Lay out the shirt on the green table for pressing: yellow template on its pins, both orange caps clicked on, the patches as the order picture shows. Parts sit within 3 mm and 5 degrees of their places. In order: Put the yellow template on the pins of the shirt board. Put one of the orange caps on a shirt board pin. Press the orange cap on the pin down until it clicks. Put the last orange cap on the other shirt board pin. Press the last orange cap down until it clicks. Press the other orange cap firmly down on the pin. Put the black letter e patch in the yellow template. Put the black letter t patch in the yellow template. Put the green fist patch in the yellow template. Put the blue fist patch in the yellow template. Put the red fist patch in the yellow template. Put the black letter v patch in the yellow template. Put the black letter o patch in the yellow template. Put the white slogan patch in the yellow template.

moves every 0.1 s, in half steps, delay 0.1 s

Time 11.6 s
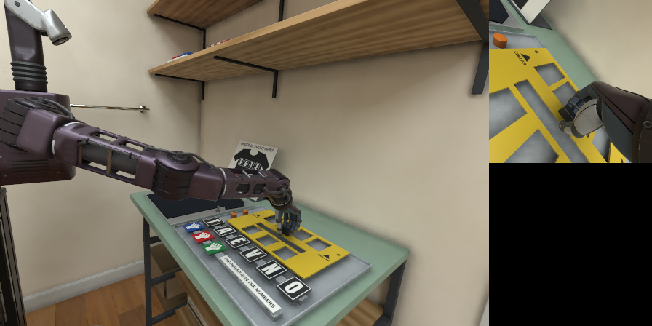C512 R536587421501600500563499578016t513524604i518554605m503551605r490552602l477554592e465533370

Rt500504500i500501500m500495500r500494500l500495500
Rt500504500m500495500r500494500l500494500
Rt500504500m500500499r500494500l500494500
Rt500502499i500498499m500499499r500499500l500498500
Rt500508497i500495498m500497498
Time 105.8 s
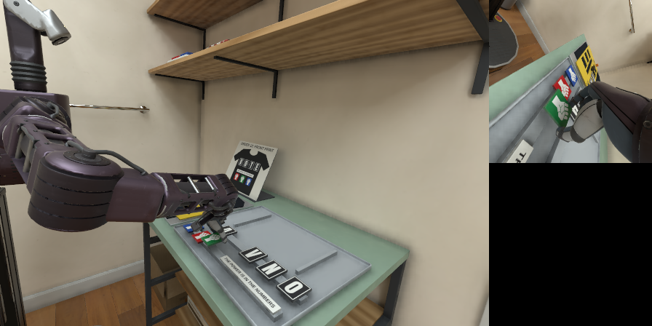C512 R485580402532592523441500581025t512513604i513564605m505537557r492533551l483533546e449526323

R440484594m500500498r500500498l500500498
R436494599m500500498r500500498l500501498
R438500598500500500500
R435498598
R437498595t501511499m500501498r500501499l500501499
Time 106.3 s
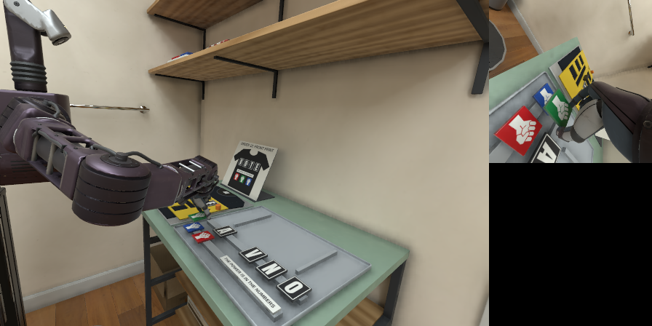C512 R470578426532592524440500580025t512513604i513564605m505537554r492533549l482534544e457531336

R436500597
R436500599
R436500597e522524594
R436498597i501488498r500501499
R437498595
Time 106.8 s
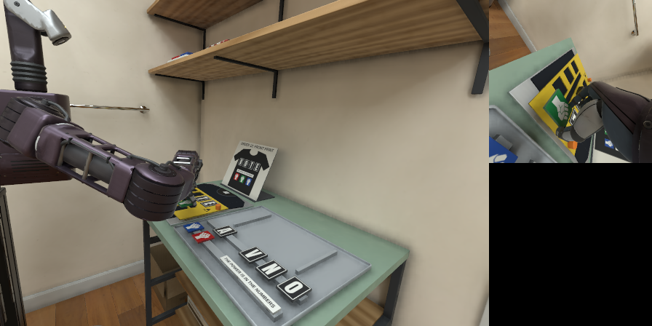C512 R453578450532592524440500580025t513513604i513564605m505538552r492534548l482535543e463538360

R437500595
R437504595
R440512590
R446526582500498500500
R459536559
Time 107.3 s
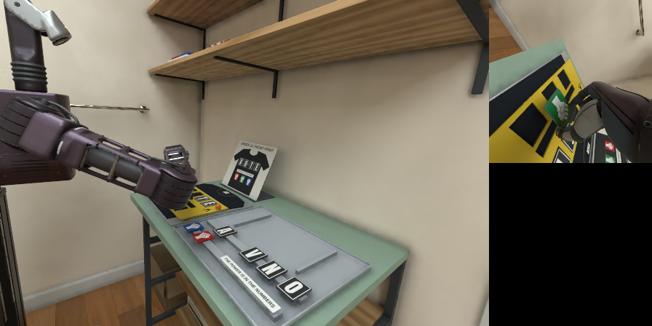C512 R438579474532592524440500580025t513513604i512564605m505538552r492535547l482535543e459545386

R478542529
R493534507
R498518499
R498504499501500498500
hold
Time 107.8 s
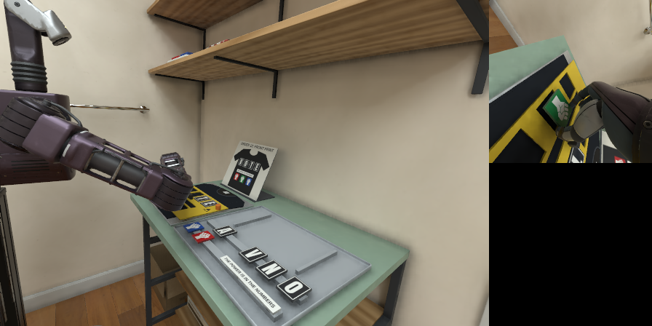C512 R434587479531592524440500580025t513513604i512564605m505538552r492535547l482535543e457549389

hold
R499500502498500503500
R501502503496500507500
R501504503496500507500
R499506502
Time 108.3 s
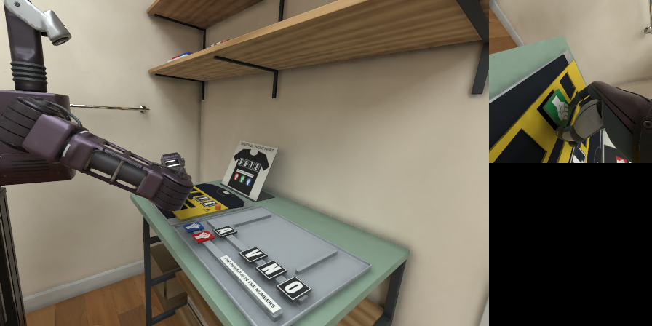C512 R434587479529593522440500580025t513513604i512564605m505538552r492535547l482535543e457548389

R497506501
R497506501
R497504501
hold
hold
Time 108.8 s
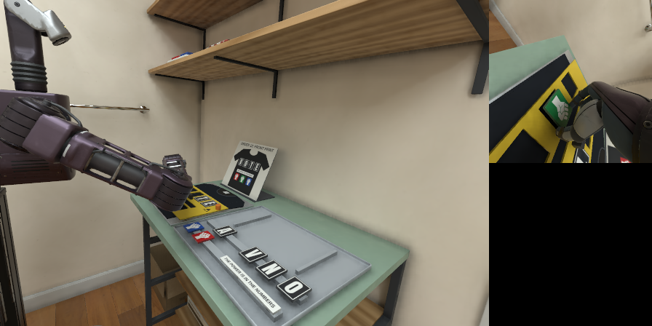C512 R434589480528593522440500580025t513513604i512564605m505538552r492535547l482535543e456549389

hold
Rt501506499i501494499
Rt501500500i500499500
Rt500498500i500502500
Rt500496500i500504500
Rt499495500i500507500m500499502r500500501l500500501
Rt499495500m500499505l500499504
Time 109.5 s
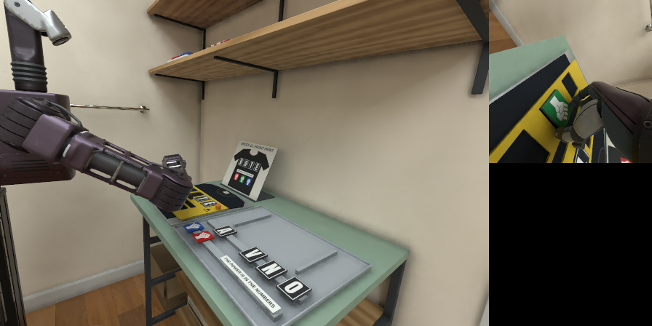C512 R434589479528593522440500580032t513509604i512568605m505538553r492535547l482535543e456549389

Rt500498500m500500506r500499505
Ri500501500m500500505r500499504l501498504
R499498502m500500505
R499496502m500499504r500500502l501499502
R497486501
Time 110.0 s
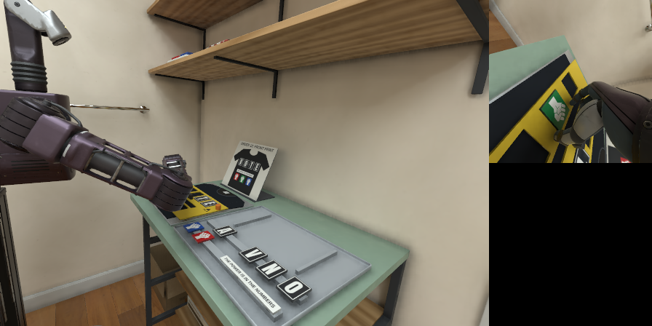C512 R434589480528593522440500580035t513507604i512572605m505537560r492534552l482533548e456549389

R497470501r500500502l500500502
R507458486503500499500
R522452459504498501500r499500502
R538458432508498503500
R550472413508498503500r500500501
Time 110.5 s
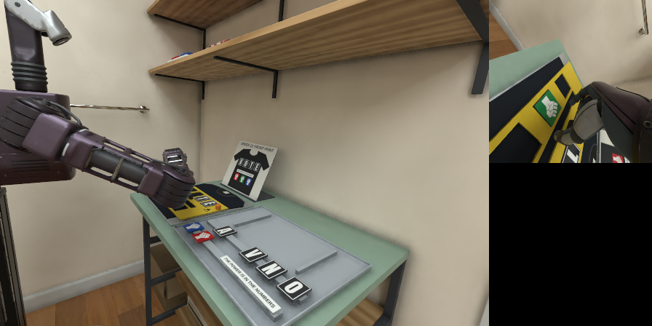C512 R437580474528593524439498579035t513507604i512572605m505536562r492534554l482533550e461544381

R555488407506498502500
R555498402
R553500406498500499500
R556500405495502497500
R556500405494504494500
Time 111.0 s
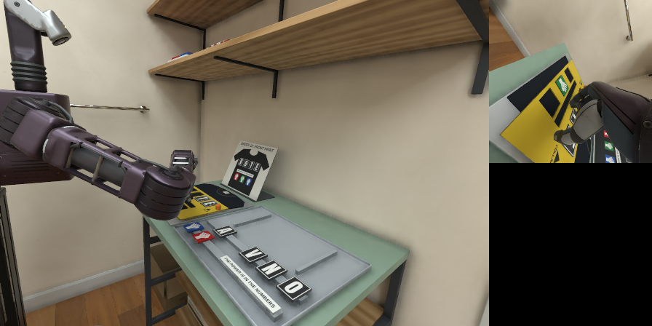C512 R452577450527592527439495579035t513507604i512572605m505536562r492534555l482533550e461538354

R557502403494504494500e480462410
R551508409496504495500e477464420
R547518418
R535528437497502498500
R519536467
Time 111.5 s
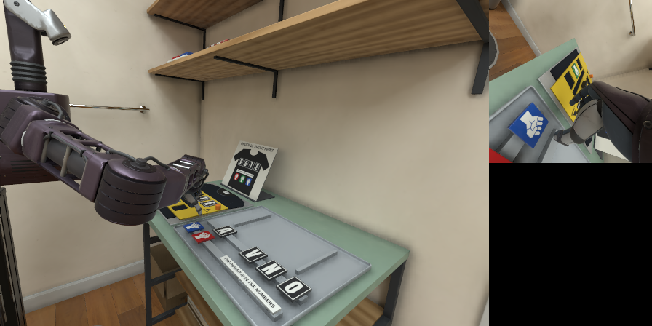C512 R466580427532592524441499581035t513507604i512572605m505536562r492534555l482533550e456531334

R507532490
R500518500
hold
hold
hold
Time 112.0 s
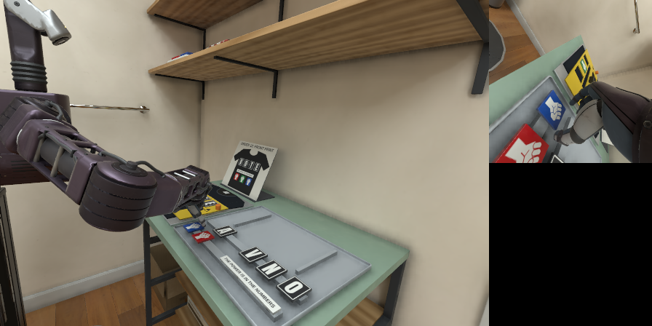C512 R468585424532592523441500581035t513507604i512572605m505536562r492534555l482533550e455532334

R499510502501500498500
R499522502
R499524502
R499516502
R499508502500498500500
